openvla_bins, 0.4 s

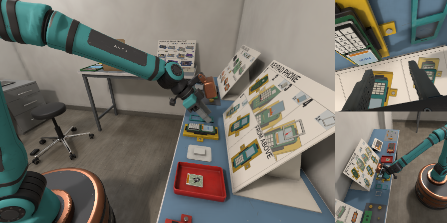R 165 16 623, 70 68 23, 22 -50 84, 54. Camera 380, -2 -88 -48

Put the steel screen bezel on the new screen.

139 97 186 124 128 129 124
